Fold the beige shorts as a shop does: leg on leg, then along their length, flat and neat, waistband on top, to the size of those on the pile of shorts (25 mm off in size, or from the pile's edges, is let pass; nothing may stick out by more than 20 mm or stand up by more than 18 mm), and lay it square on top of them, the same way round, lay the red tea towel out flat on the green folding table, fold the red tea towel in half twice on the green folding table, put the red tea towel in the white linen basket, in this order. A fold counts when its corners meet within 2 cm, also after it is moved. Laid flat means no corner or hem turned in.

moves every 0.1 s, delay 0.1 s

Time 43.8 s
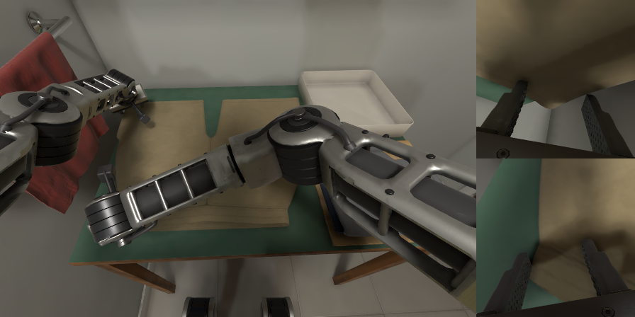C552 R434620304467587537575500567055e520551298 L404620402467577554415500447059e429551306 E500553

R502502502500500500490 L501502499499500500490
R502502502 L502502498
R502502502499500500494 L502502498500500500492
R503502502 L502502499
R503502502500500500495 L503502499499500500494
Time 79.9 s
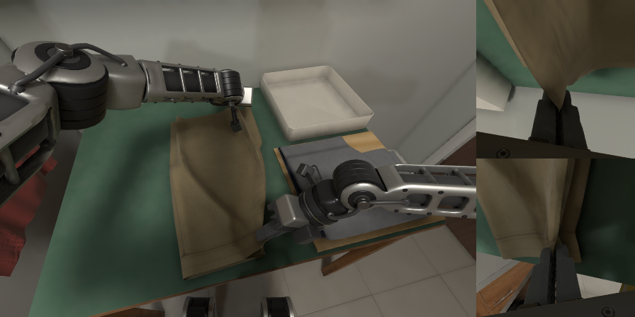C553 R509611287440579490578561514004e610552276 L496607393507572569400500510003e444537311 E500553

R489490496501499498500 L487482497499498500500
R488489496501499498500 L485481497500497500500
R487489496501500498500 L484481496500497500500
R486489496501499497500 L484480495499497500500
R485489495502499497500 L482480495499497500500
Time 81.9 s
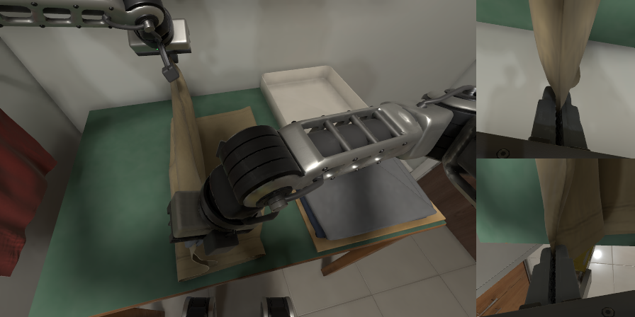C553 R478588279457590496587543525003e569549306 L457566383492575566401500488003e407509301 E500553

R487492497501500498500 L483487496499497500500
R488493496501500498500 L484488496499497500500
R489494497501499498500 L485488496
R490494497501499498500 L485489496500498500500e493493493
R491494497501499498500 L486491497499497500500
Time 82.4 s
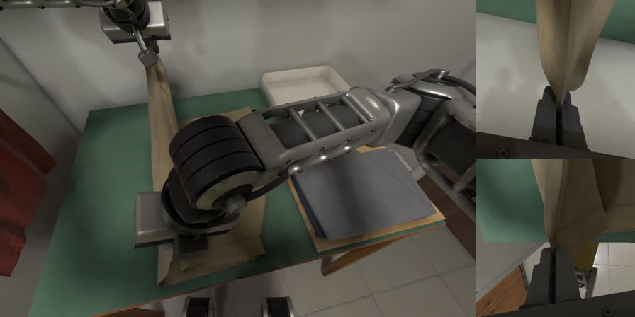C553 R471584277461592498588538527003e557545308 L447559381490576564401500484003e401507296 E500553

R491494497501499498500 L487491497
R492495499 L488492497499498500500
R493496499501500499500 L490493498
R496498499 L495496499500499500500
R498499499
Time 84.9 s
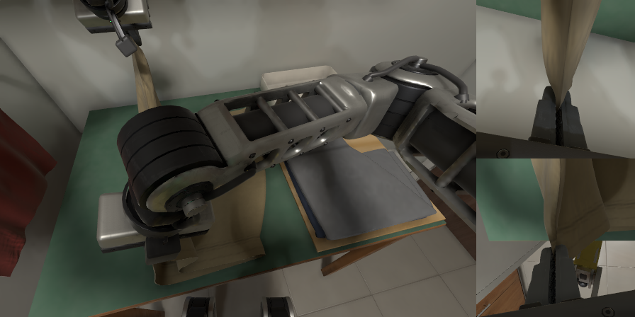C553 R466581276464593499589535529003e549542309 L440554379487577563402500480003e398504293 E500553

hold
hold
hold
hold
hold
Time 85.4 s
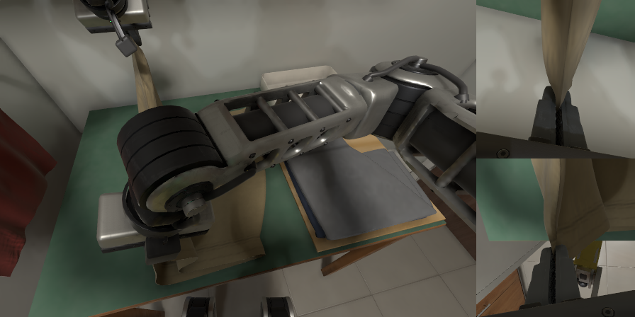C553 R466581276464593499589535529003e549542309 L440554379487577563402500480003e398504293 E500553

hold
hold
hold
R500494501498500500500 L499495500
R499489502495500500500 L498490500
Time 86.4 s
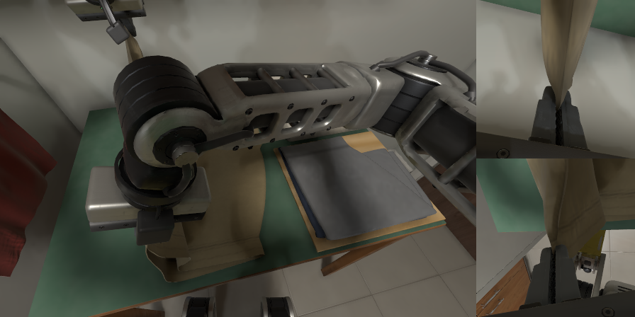C552 R465575276464593490589537525003e550541309 L439549379487577563402500480003e397503292 E500553

hold
hold
hold
hold
hold
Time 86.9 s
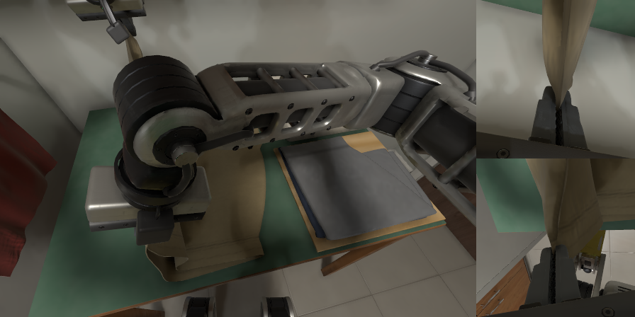C553 R465575277464593490589537525003e550541309 L439549379487577563402500480003e397503292 E500553

hold
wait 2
R503501501499500501500 L505501501
R506503501 L510502502501501500500
R507504501499500502500 L513503503501502501500
R507504500 L514503503500502500500
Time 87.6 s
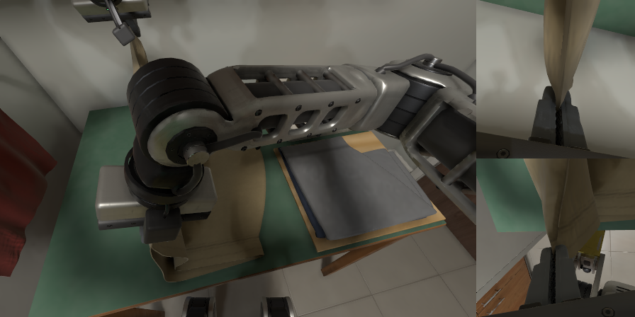C553 R467576277463592489589539525003e552542309 L442550380488576563402500481003e398503292 E500553

R508504501500501502500 L515504504501502500500
R509505502499501502500 L516505504501503500500
R509505501499501503500 L517506504501503500500
R509506501499501503500 L517506504501503500500e510499506
R510506502499500503500 L517506504501503500500
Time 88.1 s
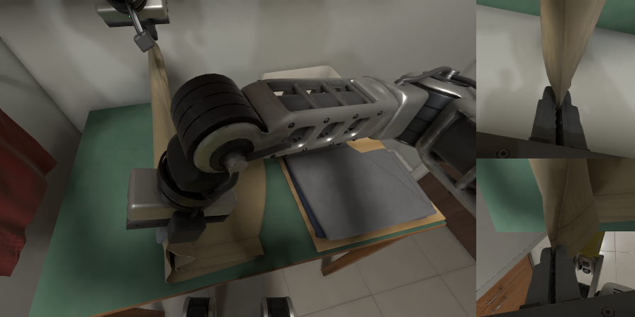C553 R471578277458590489587543523003e559545308 L450553382491575565401500486003e403504296 E500553

R510507502499500503500 L518507504501503500500
R510507502499501503500 L519509504501503500500
R511507502499501503500 L519510505501503500500
R511508501499501503500 L518511505501503500500
R511509502499501503500 L519512504501503500500
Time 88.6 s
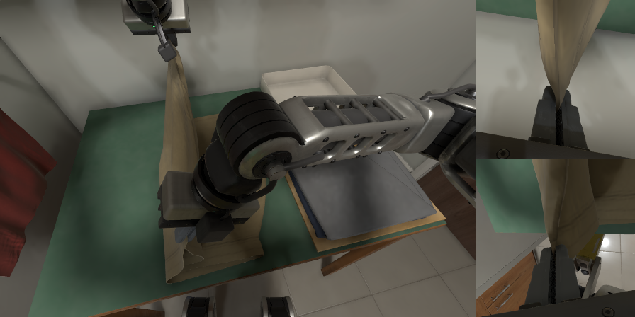C553 R477582279453587488585548521003e570549305 L460557384494574567400500491003e409505300 E500553

R511509502499500503500 L519513504501503500500
R511509502499500503500 L519515505501503500500
R511510502499500504500 L519517505501504500500
R512511503499500504500 L518518505501504500500
R512511502499500503500 L518518505501503500500
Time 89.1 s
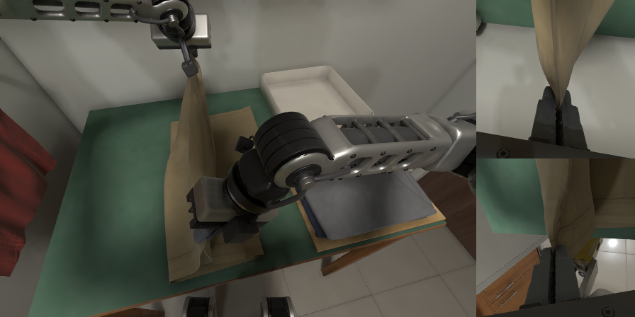C553 R483587280447584487582554520003e581554300 L471566387499573568400500498003e416510304 E500553

R511511502499500503500 L518519505501503500500
R510511502499500503500 L518519505501503500500e515508506
R511512502499500503500 L517520504501503500500
R511512502500500503500 L517519504501504500500
R510512502500500503500 L516520504500504500500
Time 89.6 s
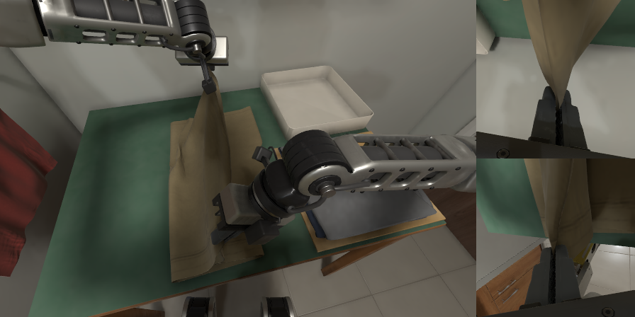C552 R489594281443581485578559519003e591557292 L480576389502572569400500503003e424515308 E500553

R509511501499500503500 L515519504500503500500
R509512502499500503500 L515519504501503500500
R509512502499500503500 L514519503
R509511501499500503500 L514519503500502500500
R508511501499500503500 L513519503500503500500
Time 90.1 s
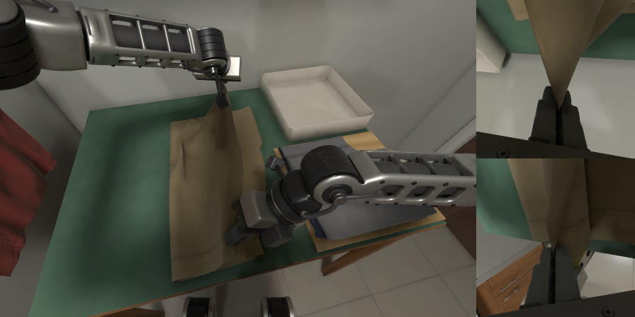C553 R494600282438577485575563519003e599559285 L489587391506572569400500508003e431523310 E500553

R508511502499500503500 L512519503501503500500
R508511502 L511518503501502499500
R507511501499500502500 L511517503500502500500
R506510501499500503500 L511516503500502500500
R506509501 L510515502501502500500
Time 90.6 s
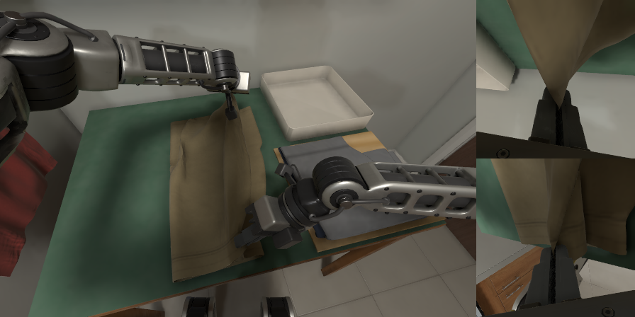C553 R498606283435574483572567518003e605559279 L495597393509571569401500513003e438530311 E500553

R506509500500500502500 L509515502501502500500
R505509501500500502500 L508515502500502500500
R505509501 L507513502500502500500
R504508501499500502500 L506512502500502500500
R503507500 L506511502
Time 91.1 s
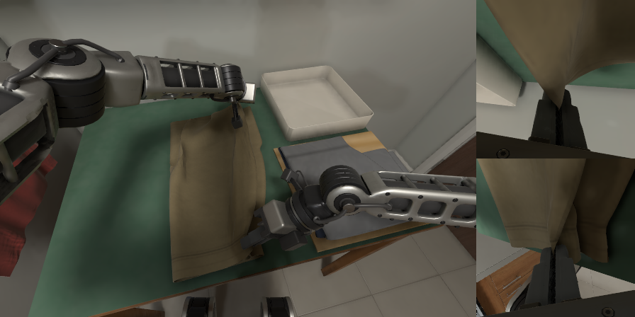C553 R501611283433572483570569518003e607560275 L499605394511571570401500516003e444537311 E500553

R503506500 L506510501500501500500
R502503500500500501500 L503506501
hold
hold
hold
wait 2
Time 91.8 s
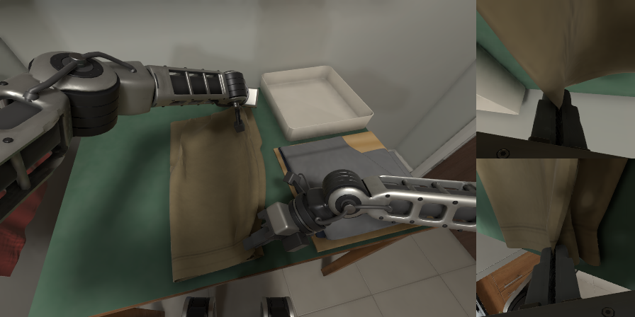C552 R502613283431571483568571517003e608560274 L501608394512571569402500517003e448540310 E500553

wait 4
R498498500 L497497499
R497496499500500499500 L494493498500499500500e493491502
R496494499500500498500 L492491498500498500500e492488502
R496494499 L492491498500498500500
R495493499501500499500 L492491498499498500500
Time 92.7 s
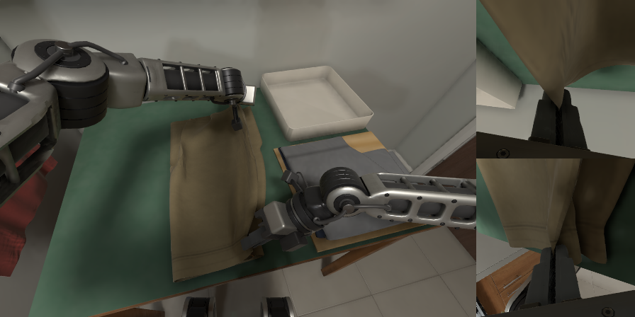C552 R501611283433572483570569517003e607560275 L499605394511571570401500516003e445537311 E500553

R495493499501500498500 L491489498499498500500
R494492499500500498500 L490489498500498500500
R494492499500500498500 L490488498500498500500
R494492499500500498500 L489488498500498500500
R494492499501500498500 L489487497499497500500
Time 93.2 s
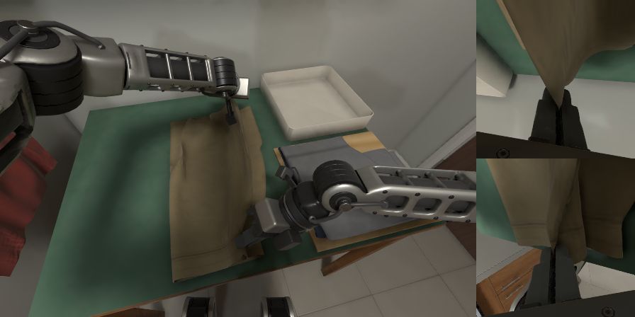C553 R498607282435575484572567518003e605560278 L494599392508571570401500512003e439532311 E500553

R493491498501500498500 L488487497499497500500
R493491498500500498500e491497511 L488487496499497500500
R492491498500500498500 L486486497500497500500
R492491498500500497500 L486485497500497500500
R491490499501500497500 L486485497499497500500
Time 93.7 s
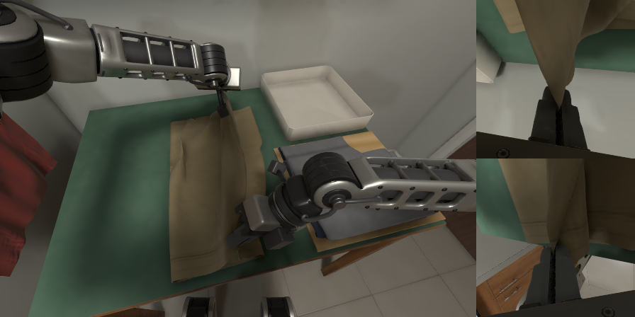C553 R494602282439577485575563518003e601559283 L487592391504572569400500506003e433527311 E500553

R491490499501500497500 L485485496499497500500
R491490498501500497500 L485484496499497500500
R491490497 L485484496499496500500
R491490498500500498500 L485484496500496500500
R491490498501500497500 L484484496500497500500
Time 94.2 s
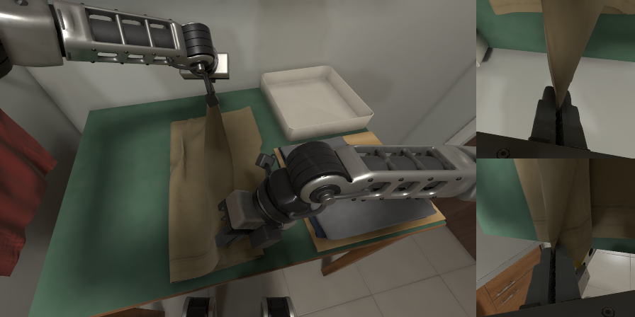C552 R489597281442581486578559519003e594559290 L479583389500573568400500500003e425521309 E500553

R490490498501500496500 L483483497499497500500e488486495
R489490498501499497500 L483483496499496500500
R489490498501499497500 L484483495499496500500
R489490498501500497500 L484482496499497500500
R489491498500500497500 L484482496499497500500
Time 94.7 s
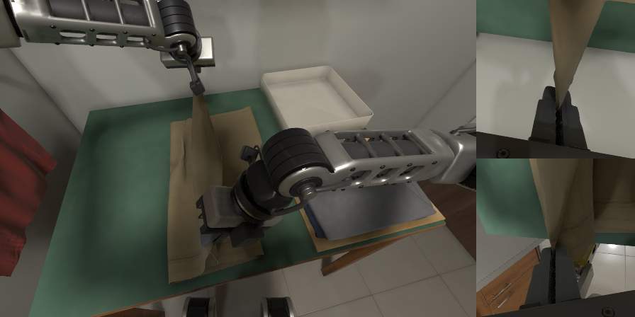C553 R484592280448584487582554521003e584557297 L470574386496574567400500494003e418515306 E500553

R490491498500500497500 L484481496499496500500
R489490498501500497500 L484482496499496500500
R489490498501499497500 L484482496500497500500
R489491498501499497500 L483483496500497500500
R489492498501500497500 L483483496499497500500
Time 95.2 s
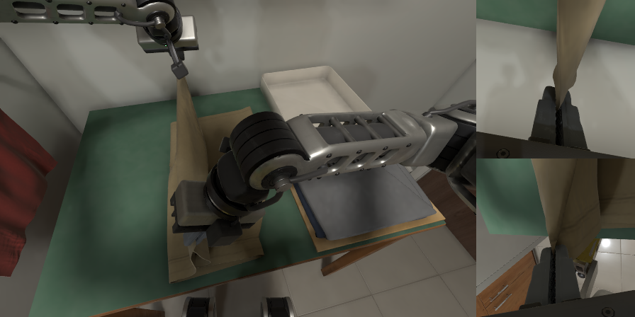C553 R478587279453587487584549522003e574553303 L461565384492574566401501488003e412510303 E500553

R489492498501500497500 L484485496499497500500
R489492498501500497500 L483486496499496500500
R489492498501500497500 L483487496499496500500e492491492
R488492497500500497500 L483488496500497500500
R488492497500499498500 L482491496500497500500
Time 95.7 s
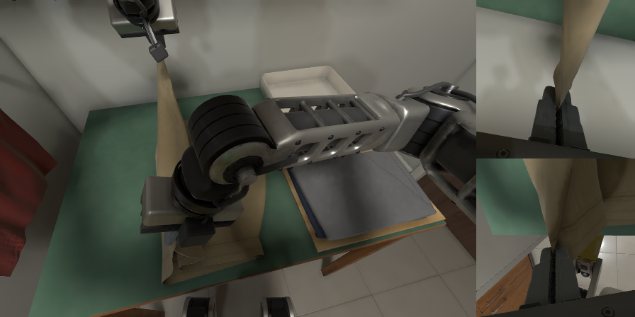C553 R472582278458590489587544523003e563549306 L452556382488575565402501482003e406505298 E500553

R488494498501500498500 L480492496499497500500
R492498498501500498500 L480493495498497500500
R497502499 L480493495499497500500
R501507500 L484496497499497500500
R503511501 L491500499499497500500
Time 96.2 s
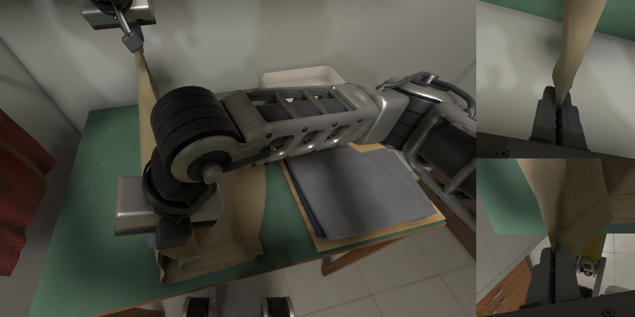C552 R468581277460591490588541524003e555547308 L441553380485576563403500477003e400504294 E500553

R504510500499500501500 L498507500
R505508500499500502500 L502514500
R506507501500500502500 L505515501
R506507501500500502500 L507512502501501500500
R506506501499500502500 L508510502
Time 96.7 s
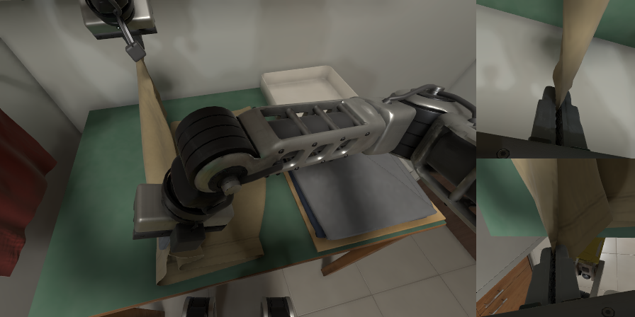C553 R470586277458590489587544523003e559550307 L441558380484577562403500475003e399506294 E500553

R506505501499500502500 L509509502501501500500
R506504501500500502500 L509508503
R506503501 L508507502
R504502500499500501500 L504503501
hold
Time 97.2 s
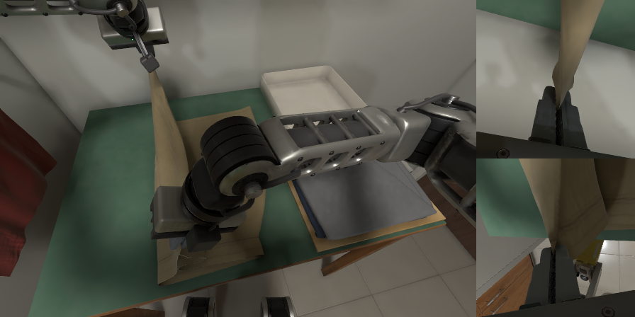C553 R473588278455588488585547523003e565553305 L445562381485576563403500476003e402508297 E500553

R500500500500500500500
hold
hold
hold
L500500500
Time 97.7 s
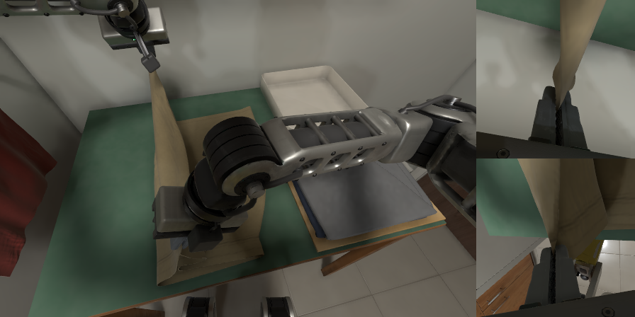C553 R473588278455588488585547523003e566553305 L445562381485576563403500476003e402508297 E500553

hold
hold
hold
hold
hold
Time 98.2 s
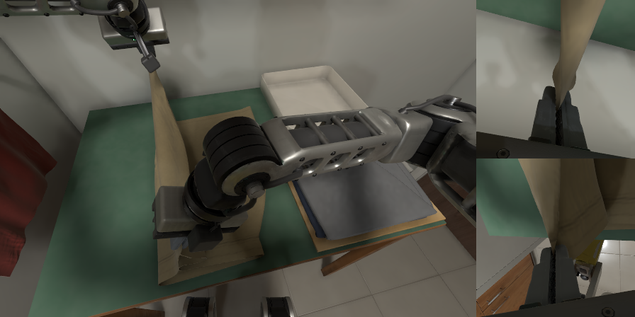C553 R473588278455588488585547523003e566553305 L445562381485576563403500476003e402508297 E500553

hold
hold
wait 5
R502502500 L504503501501501501500e503497501
R504504501500500501500 L507507502
R506505501499500502500 L509509503500502500500
